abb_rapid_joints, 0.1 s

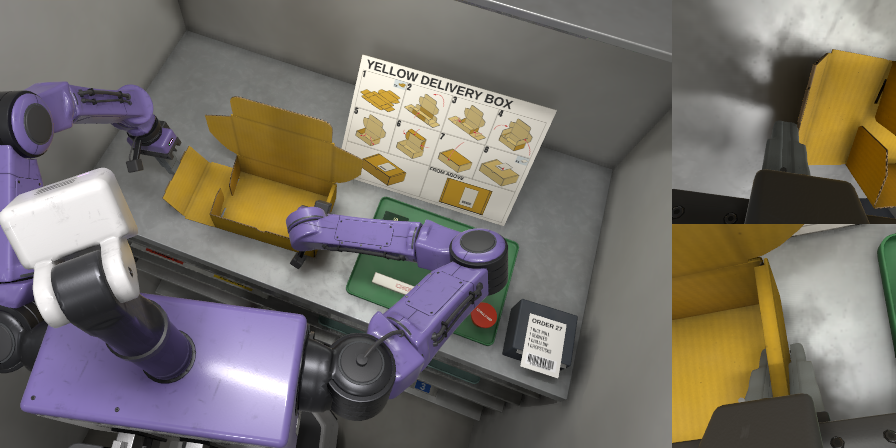R joints 78 44 69 118 -123 -87 128, 481 -147 28, 54 -10 -83, -18 -98 0, 13. L joints 123 9 6 87 15 -46 -5, 541 218 69, -4 -21 -98, -17 -96 21, 0. Torso joints 785. Base. Camera -74 -209 1186, 42 3 -91, 13 -99 3
T_ROB_R: MoveAbsJ [78.2,43.7,68.6,118.3,-122.6,-86.7,127.6], vmax, fine, tool0;
T_ROB_R: g_MoveTo 13.1;
T_ROB_L: MoveAbsJ [123.0,8.6,5.9,87.0,15.1,-45.6,-4.6], vmax, fine, tool0;
T_ROB_L: g_MoveTo 0.0;
Set_torso [784.6];
Set_base [0.0,0.0,0.0];

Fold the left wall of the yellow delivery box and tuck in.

T_ROB_R: MoveAbsJ [77.7,43.6,68.2,118.3,-125.1,-86.6,128.5], vmax, fine, tool0;
T_ROB_R: g_MoveTo 7.2;
T_ROB_L: MoveAbsJ [123.8,-0.6,6.9,89.2,15.3,-41.6,1.3], vmax, fine, tool0;
